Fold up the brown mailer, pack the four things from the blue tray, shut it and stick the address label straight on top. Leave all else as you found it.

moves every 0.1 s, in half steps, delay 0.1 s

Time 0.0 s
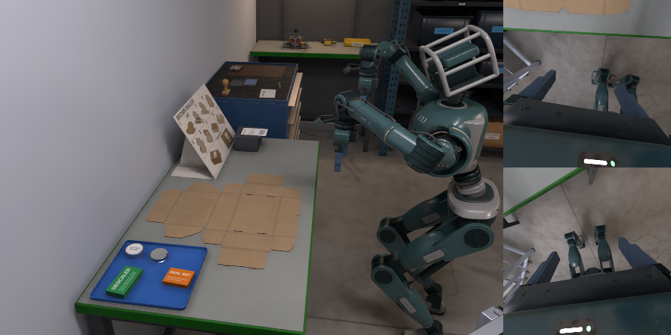C529 R612656661500600500536500593110e655615720 L572670567499600499535501594110e616633508

hold
R500496500 L500496500
R500486500e500486500 L500486500e500486500
R500472500e500470500 L500472500e500472500
R500460500e500460500 L500460500e500460500
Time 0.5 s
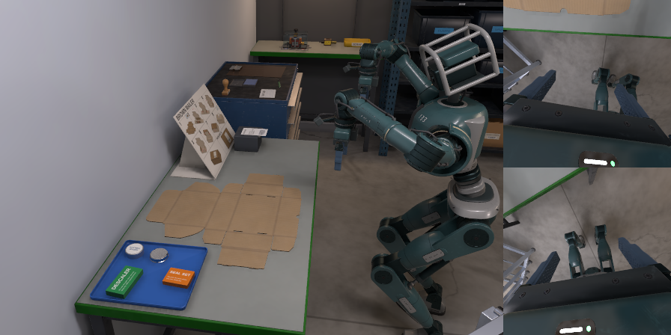C529 R612653661500600500536500593110e655612720 L572667567499600499535501594110e616630508

R500452500e501456498 L500452500e500456500
R500448500e499456497 L500448500e501454503
R500454500e500458500 L500454500e500456500
R500460500e500458500 L500460500e500458500
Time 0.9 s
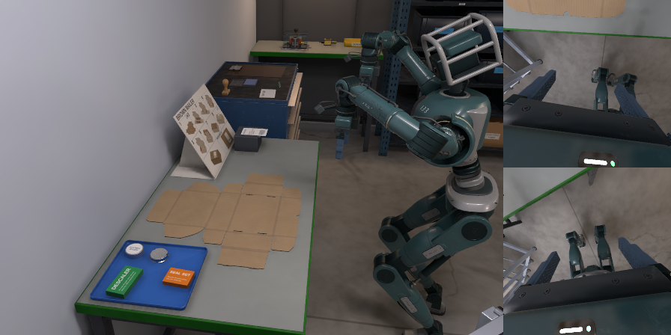C529 R612643661500600500536500593110e655604719 L572657567500600499535501594110e616623508

R500462500e500460500 L500462500e500460500
R500460500e500460500 L500460500e500460500
R500460500e500460500 L500460500e500460500
R500462500e500460500 L500462500e500460500
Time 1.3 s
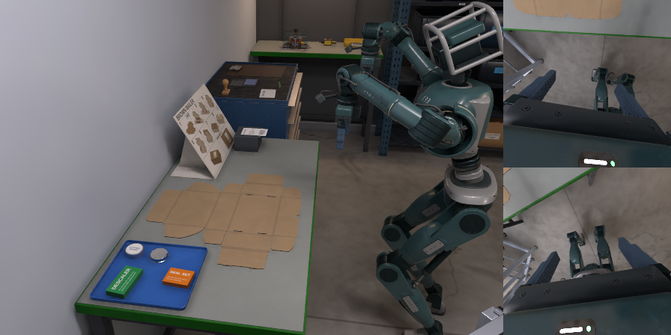C529 R612633661500600500536500593110e655593719 L572647567500600499535501594110e616612508

R500462500e500460500 L500460500e500460500
R500460500e500460500 L500458500e500460500
R500460500e500460500 L500462500e500460500
R500462500e499460502 L500464500e500462500
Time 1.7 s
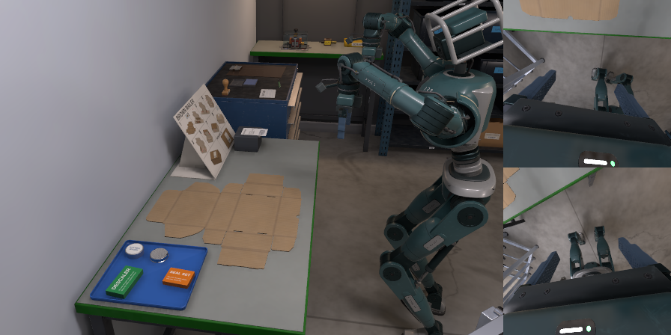C529 R612624661500600500536500593110e655584719 L572638567500600499535501594110e616603508

R500472500e498462503 L500472500e499464497
R500484500e498476503 L500484500e499478497
hold
hold
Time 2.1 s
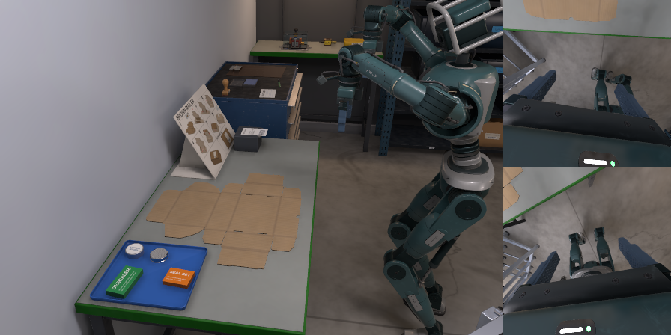C529 R612621661500600500536500593110e655579720 L572635567499600499535501594110e616598508

hold
hold
hold
R501518513500500500460 L466550516501534517460e485532498
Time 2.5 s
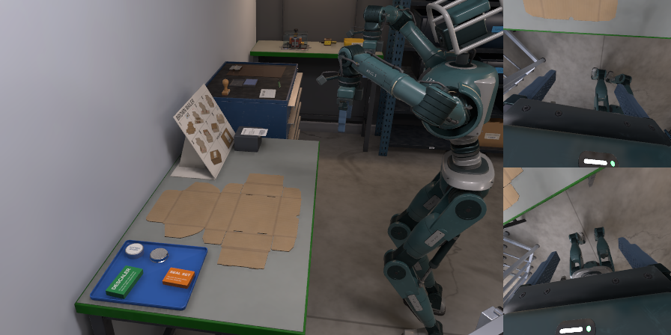C529 R612621661500600500536500593110e655579720 L572635567500600499535501594110e616598508

R502540527500500500460 L434598534501568536460e475558494
R499572549500500500460 L425612543501584543460
R501596565500500500460 L435598546499588547460
R505610574500500500460e527560562 L450582549496586547460
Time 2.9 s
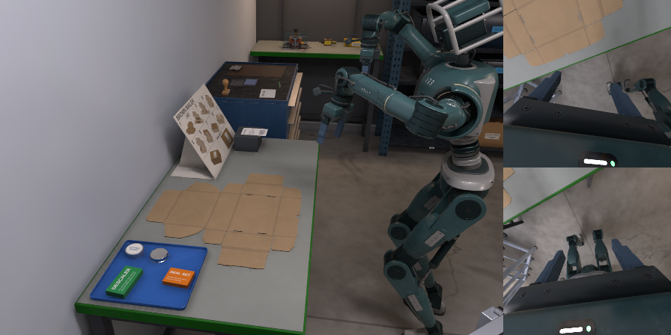C529 R612635670500600500536500593078e658588729 L558656575473596507578518560083e612609506

R504614579500498500460e534560558 L461566551495584549460
R503618580500498500460e537564554 L468554553495584552460
R504618579500500500460e535566549 L478542557495584556460e512548484
R504612576500500500460e536562540 L488530559494582558460e514546483
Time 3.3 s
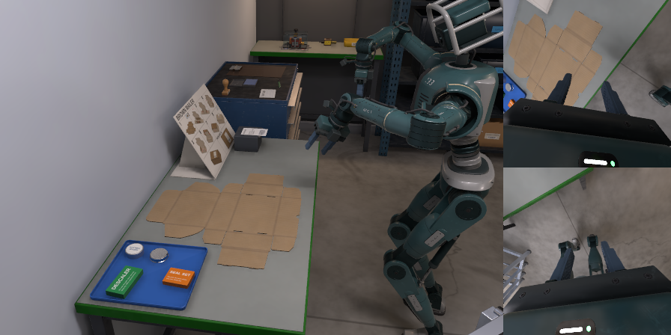C529 R613661687500600500535500594042e665602741 L551669587450582528586551505047e613617504

R503604570500500500460e533554530 L498520558492580561460
R502578553500500500467 L507508556493576562462
R501550536 L512500548495568561500
R501524517 L511500528497542538500
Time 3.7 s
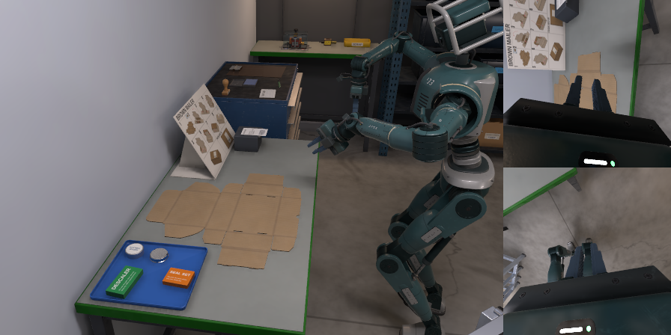C529 R614679700500600500534500594006e671611746 L552671599442559556546581462011e616623501

L505500510
hold
hold
hold
hold
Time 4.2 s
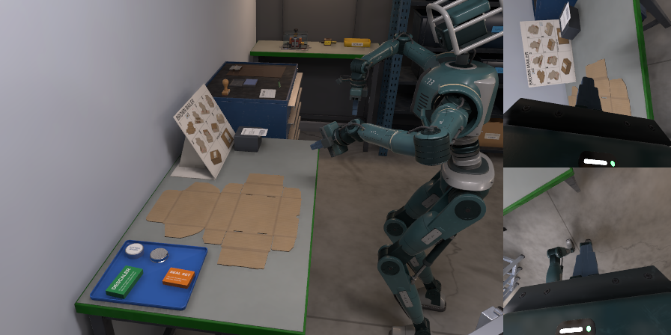C529 R614679700500600500535500594000e671611746 L553671600442556559538583459000e617624501

hold
R498498499
hold
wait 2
L511500512497530531500
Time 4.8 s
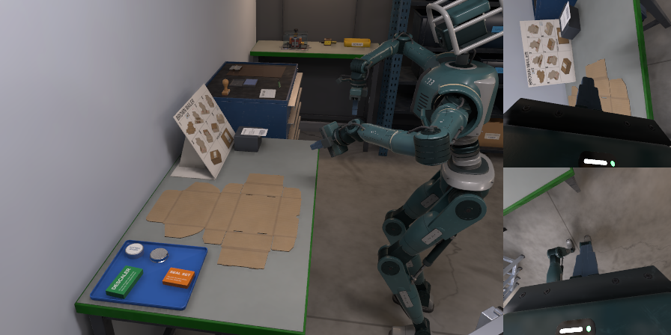C529 R614679700500600500535500594000e671611746 L552671600442556559538583459000e617624501

L523502524493560562500
L536502525493570571500
L546500525489570569500
L553500522488572568500
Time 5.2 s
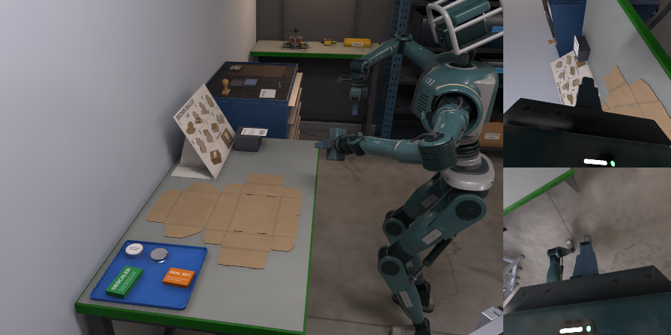C529 R614679700500600500535500594000e671611746 L560672605455535582474583451000e621627498

L555502518486574567500
L555506514481574564500
Re500498500 L553508510479574563500e482500510
L544510505477574561500e473496516
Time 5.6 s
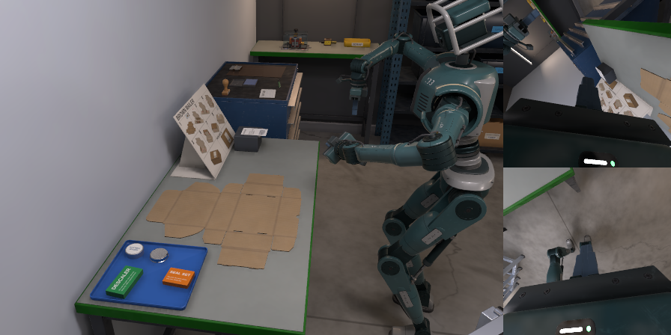C529 R614679700500600500535500594000e671611746 L571673608490533594418550474000e619627499

L539514499474574559500
L530510498471576560500
L523514493471576560500
L515512491471574557500
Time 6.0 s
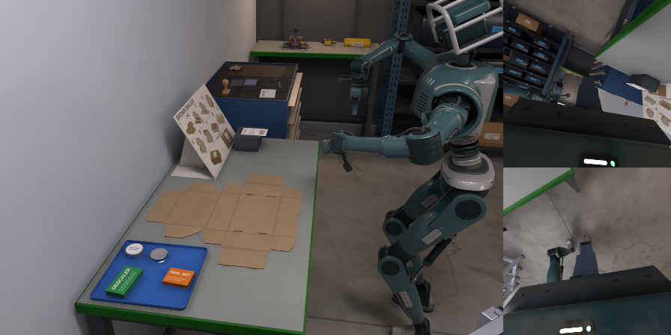C529 R614679700500600500535500594000e671611746 L578675608519551584402512515000e613625503

L509510489471574557500e456462539
L505508489471576557500
L503508488472578555500
L501510487471578553500
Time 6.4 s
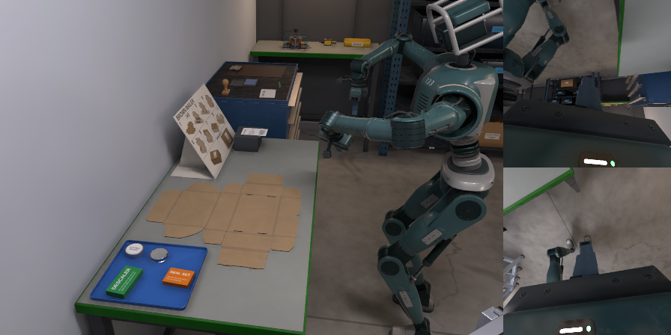C529 R614679700500600500535500594000e671611746 L579678605531581550434480573000e601616514

L499508487472578551500
L496506488473580549500e472462544
L493506488473584549500e475458546
L493504488473584547500e480460546
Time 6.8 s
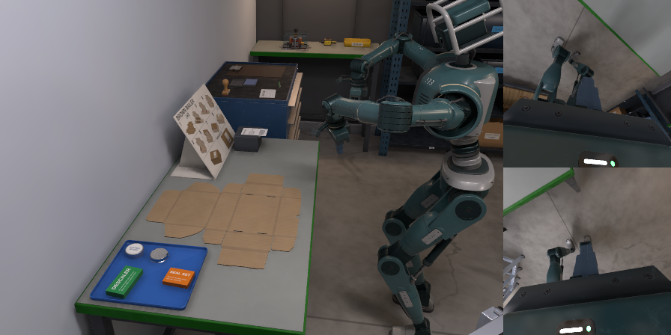C529 R614679700500600500535500594000e671611746 L579679602516597516497484599000e595608524

L495502490474576540500
L496498495484548525500
hold
hold
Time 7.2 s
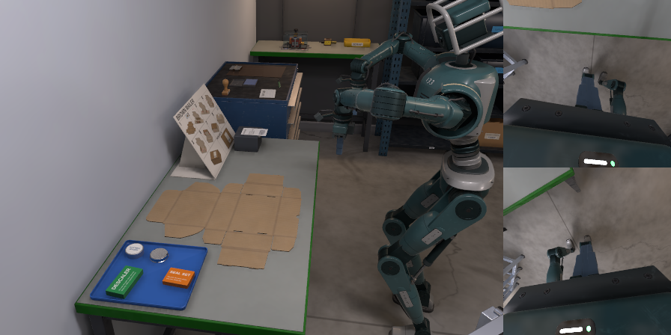C529 R614679700500600500535500594000e671611746 L578679601500600500535500594000e593604529

hold
hold
L500500500500500500500
R502502501
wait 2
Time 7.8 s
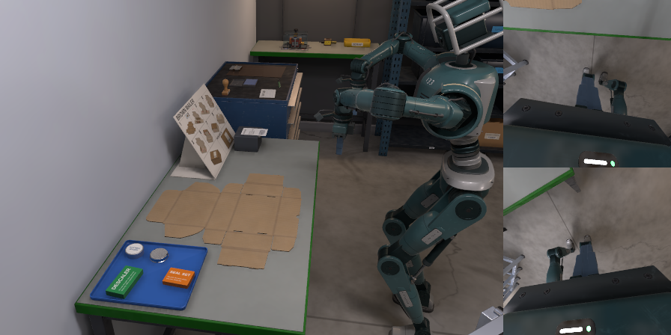C529 R614679700500600500535500594000e671611746 L578679601500600500535500594000e593604529

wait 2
B502503501
B504507502
L498502499 B506511503
B508514504
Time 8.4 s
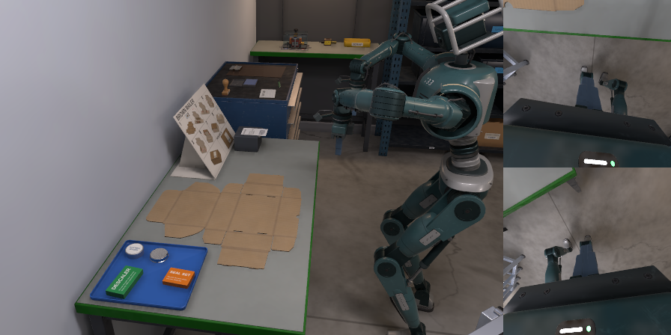C529 R611680698500600500534500594000e668611744 L576679599500600500534500594000e591604527

B510518505
B512521506
B513524507
B515526507
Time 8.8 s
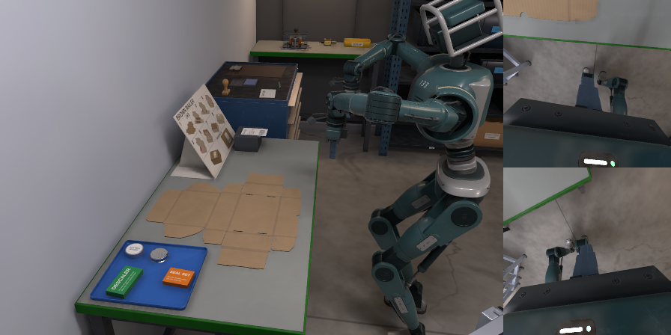C529 R602679690500600500532500595000e658611737 L568679590500600500532500595000e585604518

B516529508
B517531509
B518533510
B520535510
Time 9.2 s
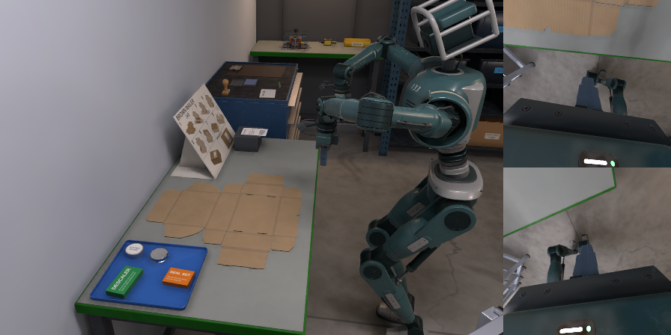C529 R589679677500600500530500595000e644611726 L557679577500600500530500595000e576604506

B521537510
B521538510
B521538511
B521539511
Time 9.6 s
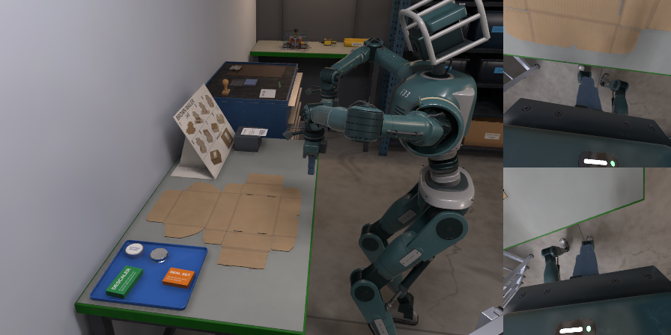C529 R573679662500600500527500596000e626611712 L545679560500600500527500596000e566604490

B522539511
B522539511
B521539511
B521538511
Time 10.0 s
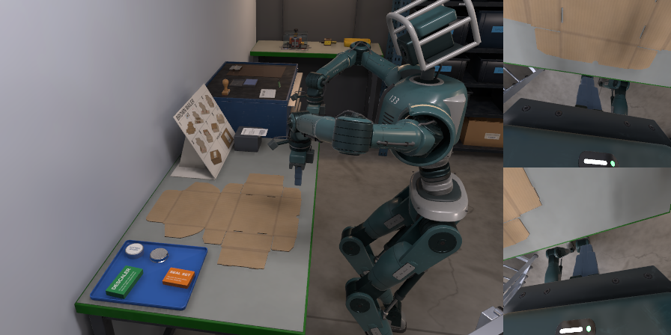C529 R556680645500600500524500597000e608611697 L532679543500600500524500597000e555604473

B520536510
B519534510
B518532509
B517530509
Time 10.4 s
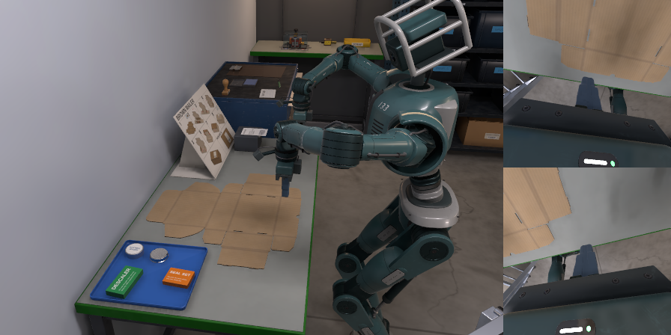C529 R542679630500600500521500598000e593611684 L521679527500600500521500598000e547604457

B516528508
B514526507
B513523506
B511519506
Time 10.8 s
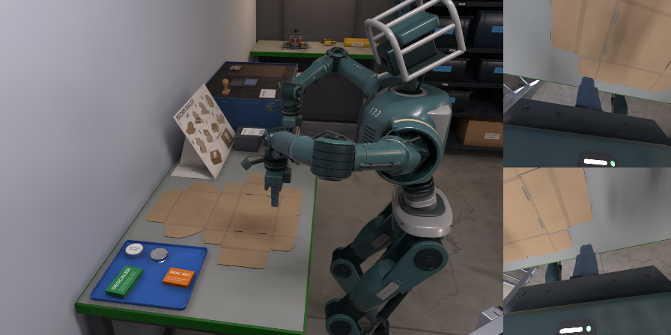C529 R532679618500600500518500598000e581611673 L513679514500600500519500598000e540604446

B509516505
B507513503
B505510502
B503506502
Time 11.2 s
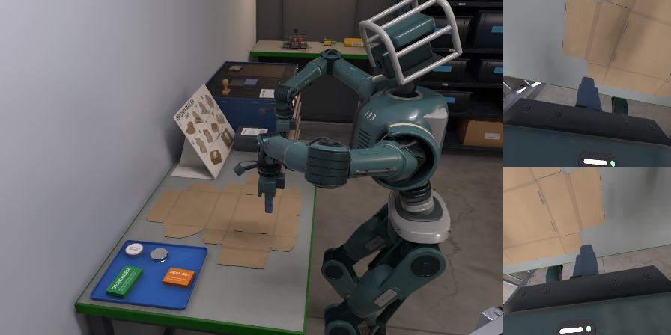C529 R527679612500600500517500598000e576611668 L509679508500600500517500598000e538604441

hold
hold
hold
R504518498 L504518498
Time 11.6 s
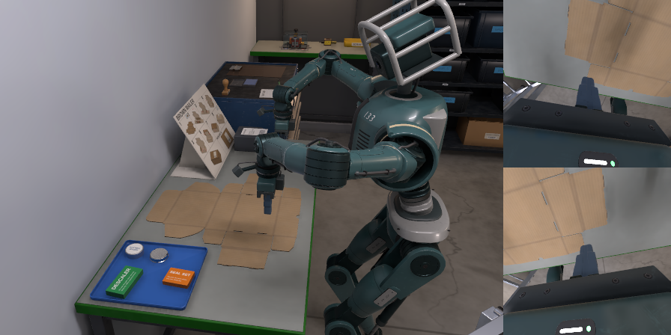C529 R527679611500600500517500599000e575611667 L509679507500600500517500599000e537604439

R510538495 L509540496
R517564492 L515564495
R521582492 L519582493
R523592491 L519592493e488552497
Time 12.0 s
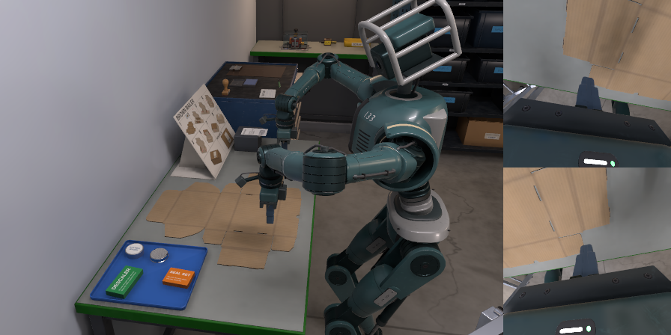C529 R529690610500600500517500599000e574614667 L511689506500600500517500599000e536607439

R524592489500502500500 L519594493
R520586491e482536491 L516588494500502500500
R512578496e484530492 L510578495e492554502
R506558499499500502500e488524492 L504556498e494544501
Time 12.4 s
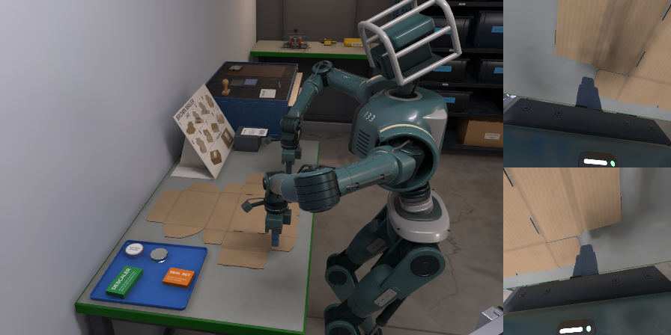C529 R534711608501600500518500598000e570624665 L515711505500600500518500598000e532621439

R501538498 L501538498e495526504
R500526500 L500524500
R500518500 L500518500
R500510500 L500510500
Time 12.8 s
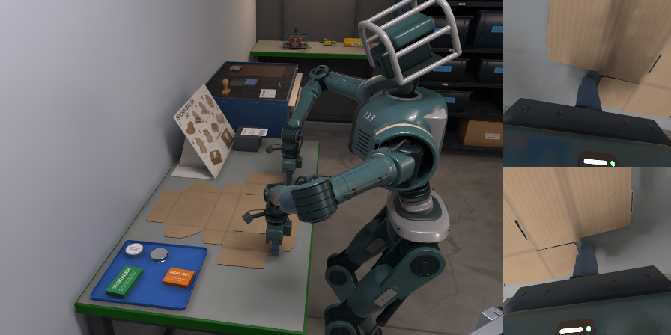C529 R534717608500600500518500598000e568627664 L515717505500600500518500598000e532625440

hold
hold
R502506494 L504504512
R502504489501500498500 L508502521498498499500
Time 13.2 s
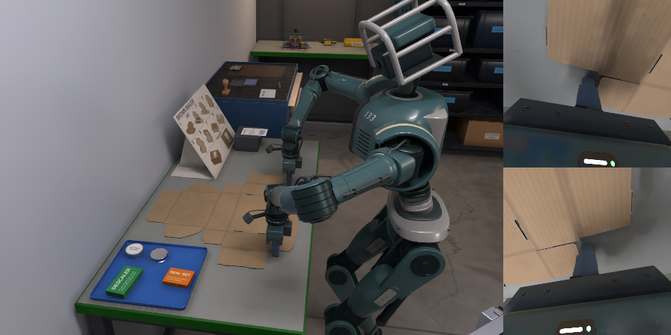C529 R534717608500600501518499598000e568627664 L515717505500600499518501598000e531625441

R502502482508500498500 L510500525492500502500
R504500479514500497500 L510500518485500502500
R516500482511500498500 L516500508487500501500
R530502483 L531500503
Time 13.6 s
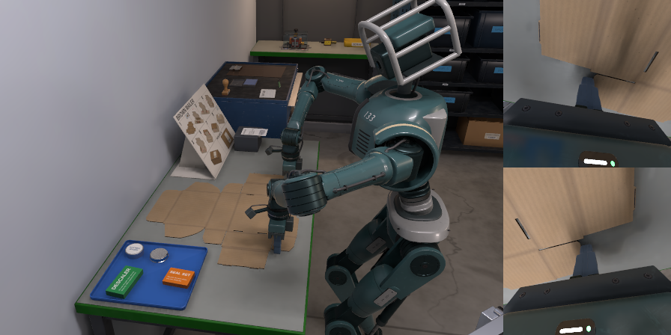C529 R535717606501600510519490598000e563626660 L517717508498600491517510598000e527625447

R539502484 L542500501
R537500486497498498500 L538498500501500498500
R525490487507498497500 L524488503494500498500
R509474489515500495500 L512474508485500502500
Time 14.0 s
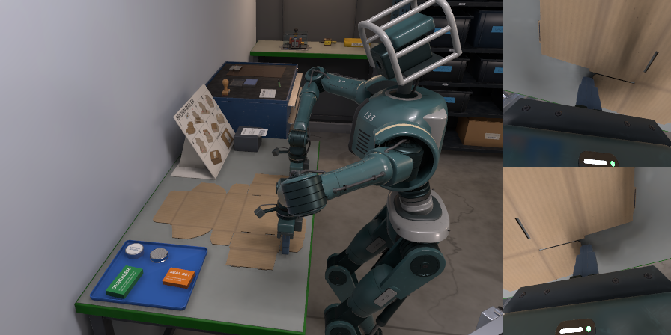C529 R542716604502599513518487598000e563627660 L524716507498599487517513598000e527625447

R501458484519500496500 L505460515481500504500
R497450475517500496500 L504450524482502503500
R495452463509500496500 L505452534490502501500
R494458458500500500500 L506458539500500500500
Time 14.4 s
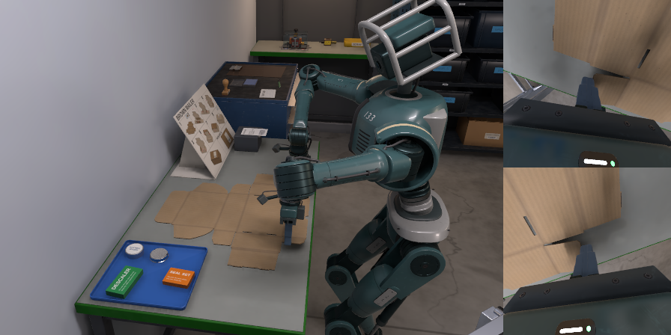C529 R542708602505596526518473595000e557623654 L525708509495596473517527595000e523621455

R491470454486498503500 L507470545514500497500
R491482451476498504500 L508482548524500496500e504492493
R491500447466500505500e511506512 L507500552532500494500
R490518441461500506500 L508518558538500493500
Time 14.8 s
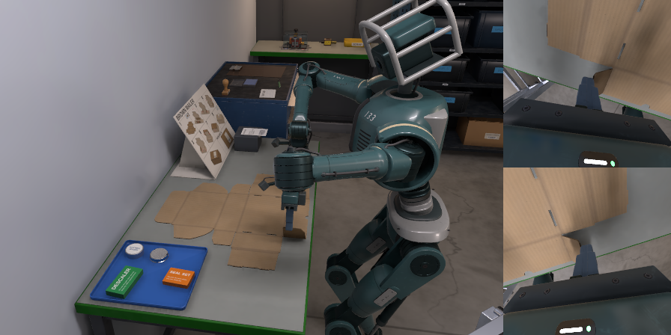C529 R540702592503599514518486597000e555620652 L527702519498599486518515597000e522618457

R488526445461500506500 L507526556539500494500
R491532444462500507500 L509532556539500494500
R491538447464500508500 L509538553538500493500
R491540454468500506500 L506540546532500494500
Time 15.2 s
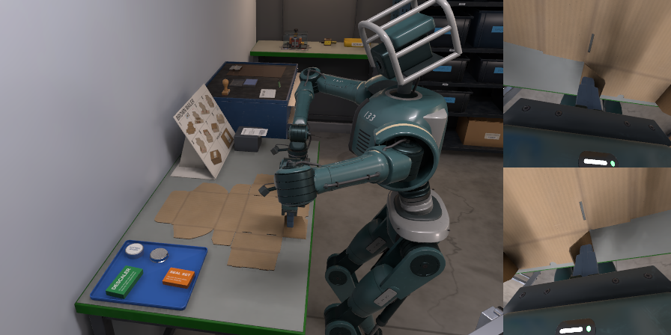C529 R538709580498599486518514597000e558628655 L529709531503599514518486597000e524626453

R494540465476500504500 L506540535524500496500
R496534476486500503500 L505534525513500499500
R499522487 L501524513506500499500
R499512494 L500512504503500499500
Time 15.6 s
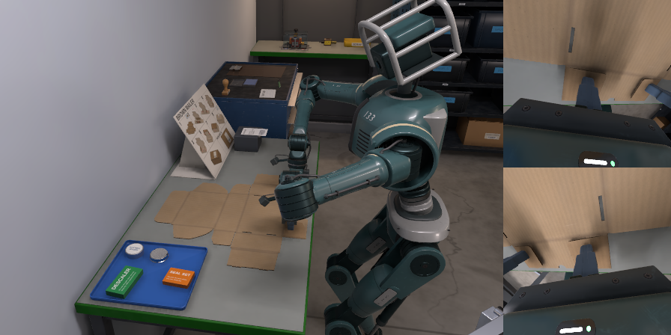C529 R537715575495597475517525595000e558634656 L530715536504597524517475595000e524632453

R500510496498500499500
R500502496 L501504503
R500464500 L500466500498500499500
R501420506503500499500 L499422494497500501500
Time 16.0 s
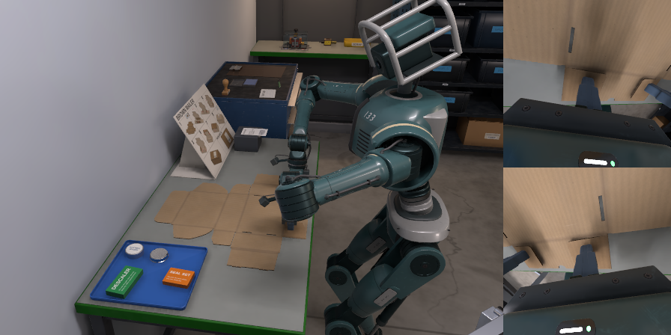C529 R536712575496597475517526595000e559633656 L529713536505597525517475595000e524631452

R504400519510500499500e505464508 L497400482491500504500e507432485
R505408529515500498500 L495408471485500502500
R488442533514500497500e503438499 L478442474486500500500
R468476532509500496500 L461476480490500501500
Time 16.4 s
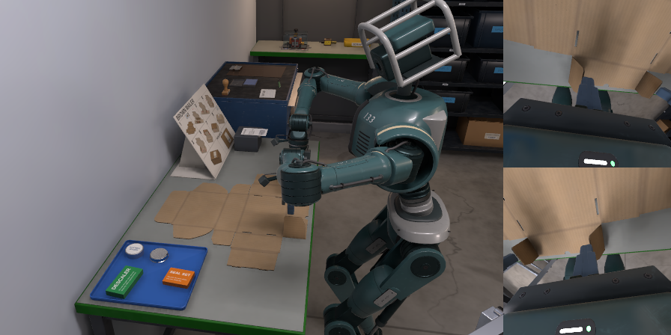C529 R536694580496599483518517597000e561622658 L527694532503599517517483597000e526619449

R445492541509500496500 L436494478492500502500
R431496556511500498500 L416494475489500502500
R424500560510500499500 L408498470492500502500
R424508560 L407508467494500501500
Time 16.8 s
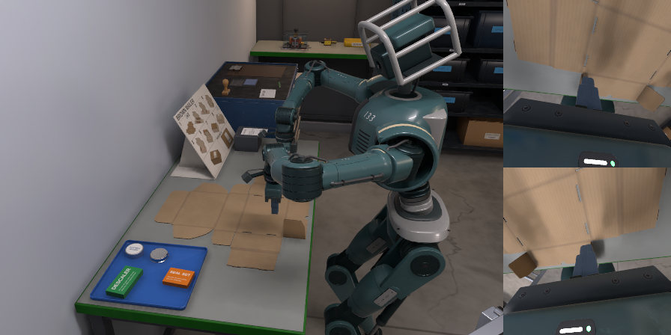C529 R524693589498599490518511598000e561620658 L513693527502599510518489598000e526618449

R425518561 L408518465
R424524563502500501500e497510498 L410524466
R427526563e491508492 L410526466
R428526561 L411528465499500502500e489514517
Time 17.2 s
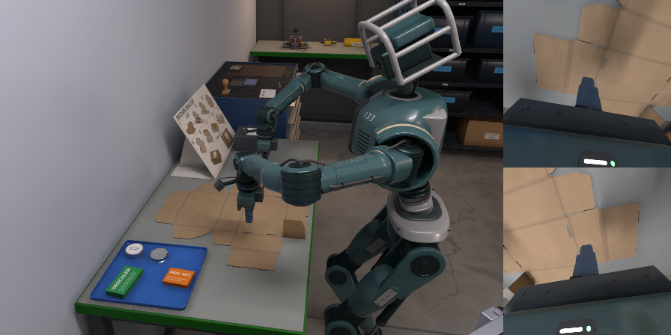C529 R506697605499600491518509598000e560622658 L491698519502600509517491598000e525622450

R430534557504500500500 L413534468494500501500
R436546549510500499500 L422544477491500504500
R451562533513500499500 L441560484488500504500
R468566517510500499500 L462566492489500502500
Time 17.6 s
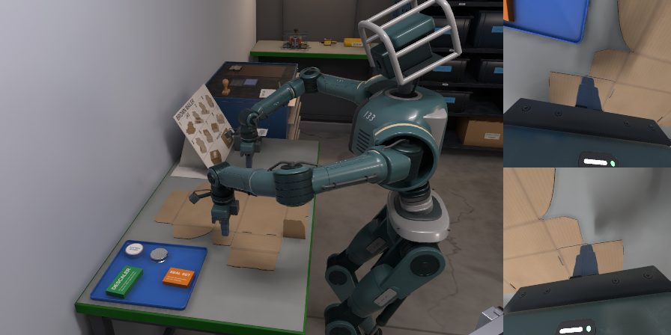C529 R493707615500600497518503598000e555627652 L474707514501600503518497598000e521626458

R486556508507500500500 L482556498493500503500
R496540502 L494540498
R500526500 L499526497
R498518499 L502518501500500500500
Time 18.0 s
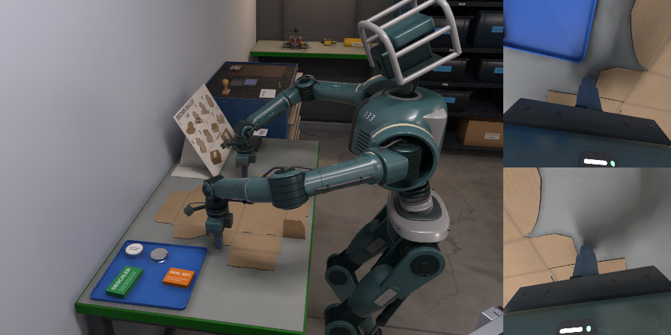C529 R491716617500600500518500598000e552632649 L472717513500600500518500598000e520632462

R501512498 L501510503
hold
hold
R499506490 L502504511
R498502480 L505502518498500499500
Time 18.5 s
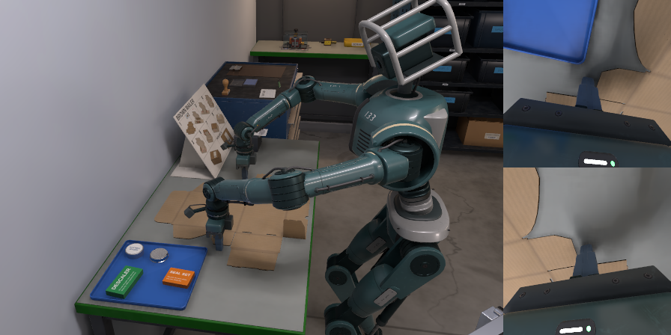C529 R491717617500600501518499598000e552632648 L472717513500600500518500598000e520632463

R497502475508500498500 L505500522492500502500
R497498479518500497500 L504498519483500504500
R498488485521500497500 L503488514479500503500
R500474486519500496500 L501474513479502503500
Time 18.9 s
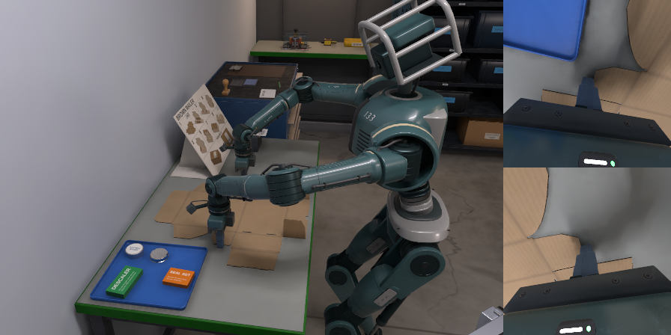C529 R490716614502599510518489598000e548631643 L473717516498599490517510598000e518630469

R498458480521500497500 L504458517479502503500
R497450472518498497500 L505450525482500503500
R495452463508498498500 L508452536490500501500
R494460458 L508458543500500500500
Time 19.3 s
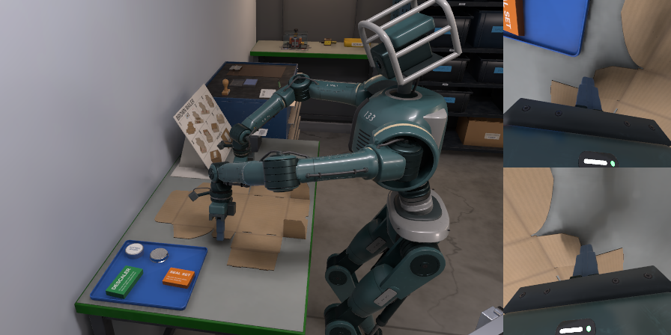C529 R490707611505596526517473595000e544625636 L473708518495596474517527595000e516625476

R492470452487500501500 L508470548513500499500e500482507
R493482448476500504500 L508484550524502496500e502492494
R492502445469500504500 L509502553532502494500e501506487
R490520441463498505500 L510520559536502492500
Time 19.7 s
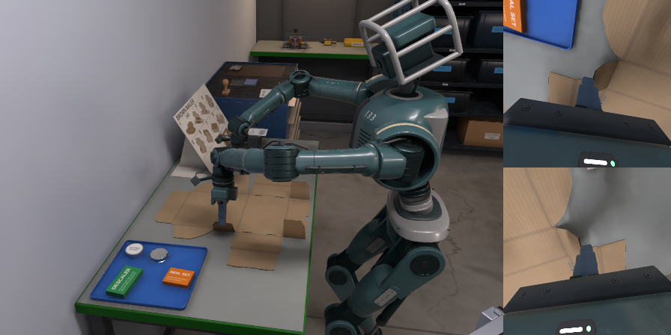C529 R489701602503599517518483597000e544624636 L475701527496599483518517597000e516623476

R489526446462500507500 L509526556538500493500
R492532445462500507500 L511532557539500494500
R491540447463500505500 L510540551537500495500
R491542454468500506500 L507542545532500494500
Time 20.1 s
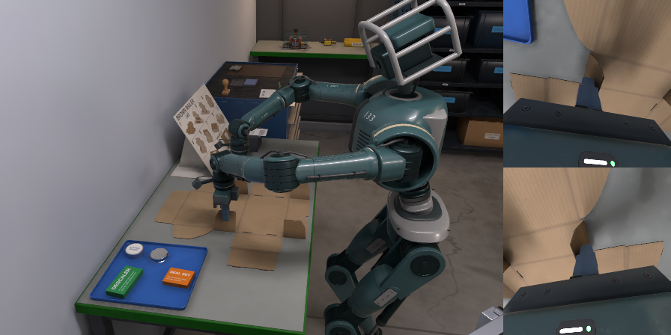C529 R486707591498599490518510598000e545633639 L477708539502599511518489598000e517631473

R494540465476500504500 L505540534522500495500
R495534475486500503500 L503534525513500499500
R498522485 L502522515
R499510494 L500512504
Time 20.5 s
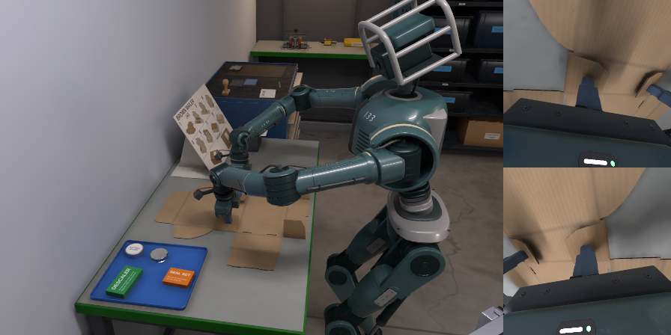C529 R485715584496597475517525595000e546638638 L478715546505597524518475595000e517636473

R499510494
R500502496 L501504503
R501464498 L500466500
R502422504503500499500 L500422496497500501500
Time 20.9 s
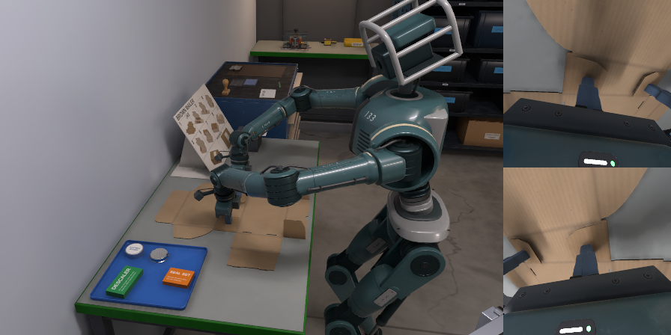C529 R485714584496597475517525595000e546637639 L478715546505597525518475595000e517635473

R504398519510500499500e504432517 L498398480489500502500
R508406531515500498500 L499406468485500502500
R521442537514500497500 L509442460487500501500
R539476539511500498500 L525476450490500501500
